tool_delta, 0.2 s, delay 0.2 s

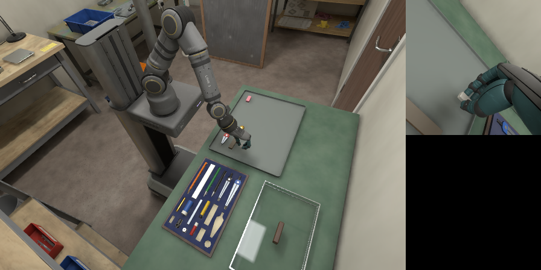R 90 739 507, 0 100 0, 88 0 -47, 7, tips 13 28 104, 18 48 105, 3 48 105. Base. Camera 799, -8 79 61, 99 11 0

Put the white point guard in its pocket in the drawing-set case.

R386464500500500500493t501506498i500496499m500498499 B500500500
